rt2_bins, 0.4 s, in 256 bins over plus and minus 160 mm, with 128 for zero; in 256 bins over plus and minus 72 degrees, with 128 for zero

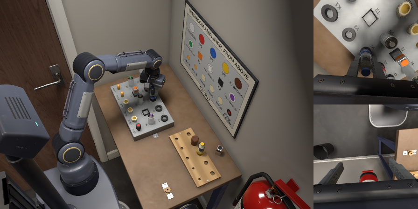R 329 -301 222, 1 0 -100, -3 100 0, 110. L 506 396 104, 1 1 -100, -73 69 0, 28. Camera 166 -464 1224, 23 56 -80, 92 -39 0

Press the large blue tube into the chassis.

0 128 128 128 128 128 128 0 128 128 129 128 128 128 255
